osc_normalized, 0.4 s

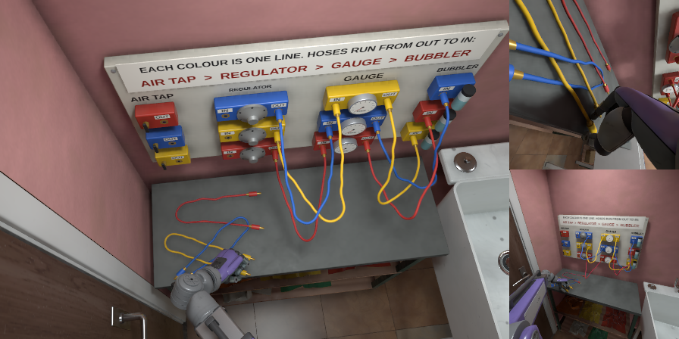R 567 114 13, -25 -45 -86, 87 -49 0, 9, tips 15 28 123, 15 68 123, 7 36 86, -8 32 77, -18 32 69. Base. Camera 327 128 1277, 38 -9 -92, -24 -97 0

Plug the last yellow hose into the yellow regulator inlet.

[0.000, 0.000, 0.000, 0.000, 0.000, 0.000, 1.00, 0.001, 0.063, -0.012, 0.009, -0.052, -0.009, 0.000, 0.000, 0.000, 0.000, 0.000, 0.000, -0.003, -0.002, 0.012, 0.000, 0.000, 0.000]
